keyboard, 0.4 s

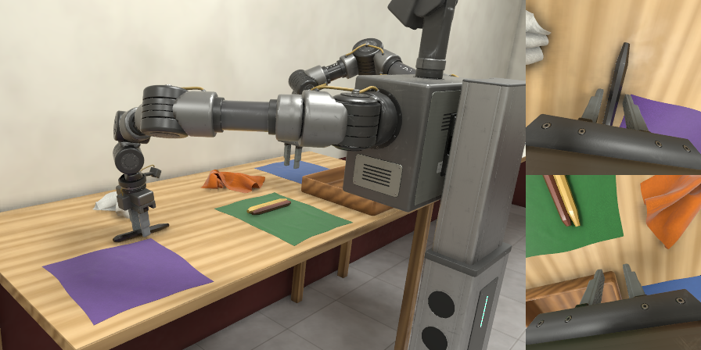R 132 434 1646, 0 100 0, -71 0 70, 34. L -292 526 1203, 12 98 13, 72 0 -69, 36. Base. Camera 1346, 2 28 96, 100 -7 0

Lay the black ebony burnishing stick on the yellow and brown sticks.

L> f1 x5
